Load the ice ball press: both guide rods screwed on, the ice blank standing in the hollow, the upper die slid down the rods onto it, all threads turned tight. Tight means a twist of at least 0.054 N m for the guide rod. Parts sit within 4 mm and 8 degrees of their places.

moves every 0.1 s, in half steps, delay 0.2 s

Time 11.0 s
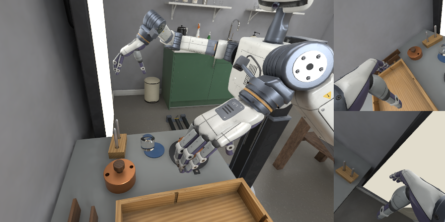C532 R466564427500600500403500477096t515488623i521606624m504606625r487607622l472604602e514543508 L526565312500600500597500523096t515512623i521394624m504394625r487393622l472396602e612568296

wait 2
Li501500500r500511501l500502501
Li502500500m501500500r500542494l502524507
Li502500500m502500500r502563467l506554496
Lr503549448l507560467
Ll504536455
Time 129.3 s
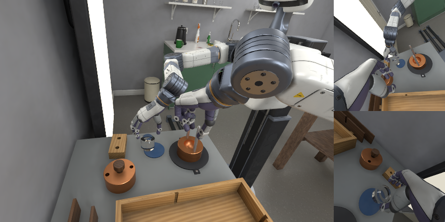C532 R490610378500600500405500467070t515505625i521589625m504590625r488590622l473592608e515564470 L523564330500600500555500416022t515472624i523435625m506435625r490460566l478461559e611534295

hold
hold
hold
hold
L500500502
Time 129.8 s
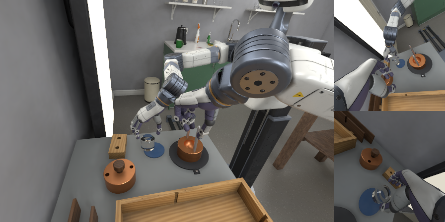C532 R490610378500600500405500467070t515505625i521589625m504590625r488590622l473592608e515564470 L523564330500600500555500416022t515472624i523435625m506435625r490460566l478461559e611534295

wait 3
R500502500t500499500i500499500r500499500l500499500
R500506500t500505500i500496500m500498500
R500510500500498500500t500499500i500499500m500499500r500499500
R500512500t500508500i500496500m500497500
R500512500t500498500i500502500m500499500
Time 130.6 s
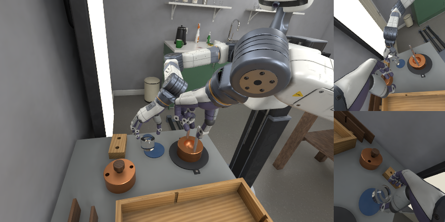C532 R490610378500600500405500467068t515506625i521588625m504589625r488590622l473590609e515564470 L523564330500600500555500416022t515472624i523435625m506435625r490460566l478461559e611534295

R500512500i500502500
R500512500m500501500
R500512500
R500512500
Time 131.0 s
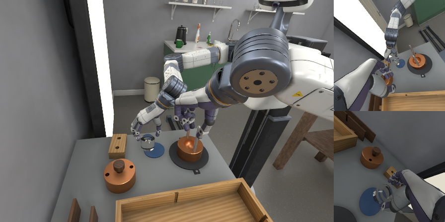C532 R490613378500600500406500467067t515506625i521588625m504587625r488589622l473591608e515565470 L523564330500600500555500416022t515472624i523435625m506435625r490460566l478461559e611534295

R500512500
R500512500
R500512500
R500512500
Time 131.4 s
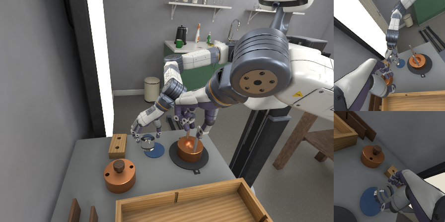C532 R490615378500600500406500467068t515505625i521588625m504588625r488589622l473591608e516566470 L523564330500600500555500416022t515472624i523435625m506435625r490460566l478461559e611534295

R500512500
R500510500
hold
hold
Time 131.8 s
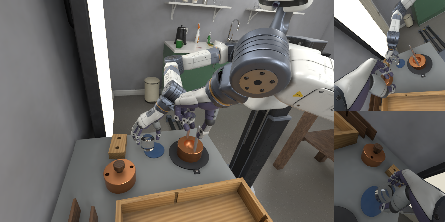C532 R490617378500600500406500467068t515505625i521588625m504588625r488589622l473591608e516567470 L523564330500600500555500416022t515472624i523435625m506435625r490460566l478461559e611534295

hold
Rt500506500i500492500m500492500r500492500l500489501
Rt500509500i500488500m500488500r500488500l500485501
Rt500509500i500488500m500488500r500488500
Rt500509500i500495500m500499500r500495500l500496500
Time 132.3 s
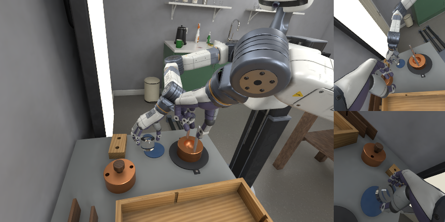C532 R490618378500600500406500467060t515508625i521583625m504584626r488584622l473583609e516568470 L523564330500600500555500416022t515472624i523435625m506435625r490460566l478461559e611534295

Rt500506499m500499499r500496500
Rt501519497i500491498m500495498
Rt502530494i499483497m500490498
Rt503530493i499482497m500490498
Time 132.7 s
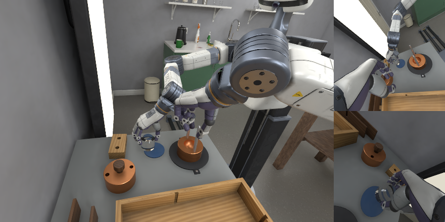C532 R490618378500600500406500467053t515512625i521579626m504580626r488576622l473576609e516568470 L523564330500600500555500416022t515472624i523435625m506435625r490460566l478461559e611534295

R500494500t503532492i499479496m501487497r500496500l500496500
R500480500
R500462500i500478496m501486497
R500448500
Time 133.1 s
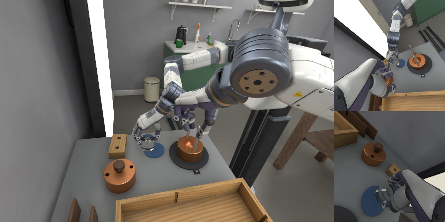C532 R490618378500600500406500467050t515515624i521579625m504579625r488573622l473575609e516568470 L523564330500600500555500416022t515472624i523435625m506435625r490460566l478461559e611534295

R502442500
R500440500e496476499
R500436498500496500500
R500428500500490500500
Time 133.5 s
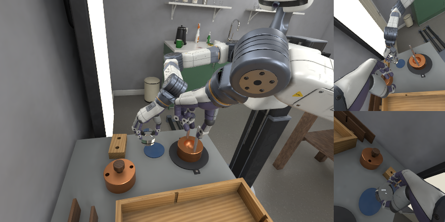C532 R490609378500600500406500467050t515514624i522578626m504579625r488570622l473572609e515563470 L523564330500600500555500416022t515472624i523435625m506435625r490460566l478461559e611534295

R500414500500486500500
R502404500500482500500
R510404499500480500500
R524408499500478500500
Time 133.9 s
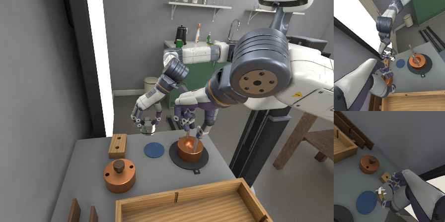C532 R490594378500600500408500461050t515514624i522578626m504578625r488570622l473572609e514556471 L523564330500600500555500416022t515472624i523435625m506435625r490460566l478461559e611534295

R542418496500476500500e499470504
R566438493500476500500e500478498 Le502498500
R584460491500476500500e501482496 L500500500
R593480490500478500500e503490490
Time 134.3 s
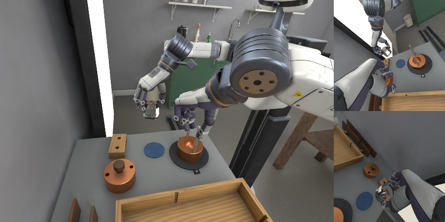C532 R494575377500600500415500448050t515514624i522578626m504578625r488570622l473572609e513546472 L523564330500600500555500416022t515472624i523435625m506435625r490460566l478461559e611534295

R595492489500480500500e504498483
R596498491500482498500
R596498491500482498500
R588500492500482500500
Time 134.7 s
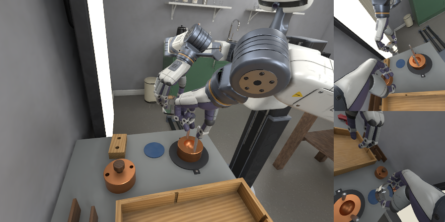C532 R512570375499600500424500435050t515514624i522578626m504578625r488570622l473572609e514544470 L523564330500600500555500416022t515472624i523435625m506435625r490460566l478461559e611535295

R572500492500486500500
R550506495502490498500
R530510496
R510508499500498500500
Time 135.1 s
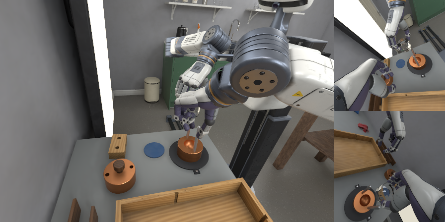C532 R530570374499600500433499426050t515514624i522578626m504578625r488570622l473572609e514544466 L523563330500600500555500416022t515472624i523435625m506435625r490460566l478461559e611535295

hold
hold
hold
R498512502
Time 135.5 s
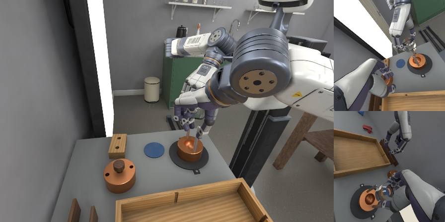C532 R534571373500600500434500425050t515514624i522578626m504578625r488570622l473572609e515544465 L523564330500600500555500416022t515472624i523435625m506435625r490460566l478461559e611535295

R498524502
R498542502e497528504
R498552502e499534506
R500558500e499536506
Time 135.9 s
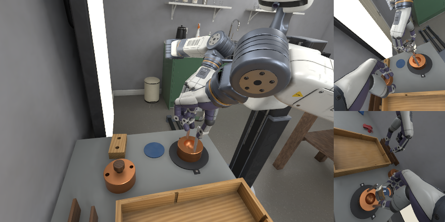C532 R534575373500600500434500425050t515514624i522578626m504578625r488570622l473572609e515545466 L523564330500600500555500416022t515472624i523435625m506435625r490460566l478461559e611535295

R500560500e499536508
R502560500e501536506
R500560500e501536508
R500560500
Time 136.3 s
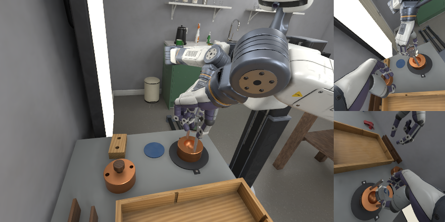C532 R534587374500600500434500425050t515514624i522578626m504578625r488570622l473572609e514553467 L523564330500600500555500416022t515472624i523435625m506435625r490460566l478461559e611535295

R500560502
R502550500
R500542500
R500530500
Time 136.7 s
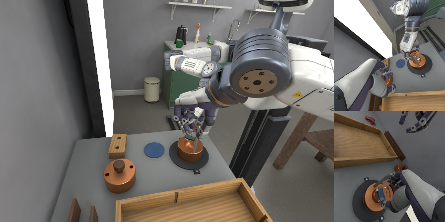C532 R534599374500600500434500425050t515514624i522578626m504578625r488570622l473572609e515560468 L523564330500600500555500416022t515472624i523435625m506435625r490460566l478461559e611534295

R500522500
R500518500
R500516500
R500510500
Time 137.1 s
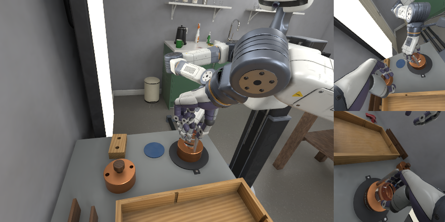C532 R534606374500600500434500425050t515514624i522578626m504578625r488570622l473572609e515563469 L523564330500600500555500416022t515472624i523435625m506435625r490460566l478461559e611534295

hold
hold
R500500500
Rt504533492i498479495
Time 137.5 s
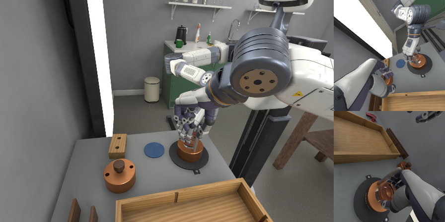C532 R534607374500600500434500425049t515514624i522578626m504578625r488570622l473572609e515564469 L523563330500600500555500416022t515472624i523435625m506435625r490460566l478461559e611534295

hold
hold
hold
hold
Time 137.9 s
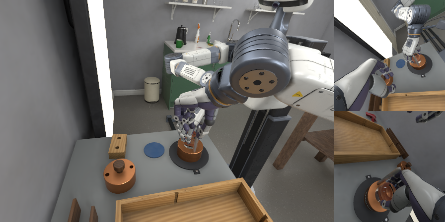C532 R534607374500600500434500425050t516514624i521578625m504578625r488570622l473572609e515564469 L523564330500600500555500416022t515472624i523435625m506435625r490460566l478461559e611534295

hold
Rt501533492i499479496m501488497
Rt501523496i499485498m501491499 L498502500500498500500t500507500i500492500m500493500
Rt500507500i500496500m500497500 L490506501500488500500t500519500i500480500m500481500
Rt500499500i500501500m500501500r500501500l500501500 L480514505500474500500t500530500i500470500m500472500
Rt500497500i500503500m500503500r500504500l500504500 L467522506500456500500t501529500i500471500m500468500
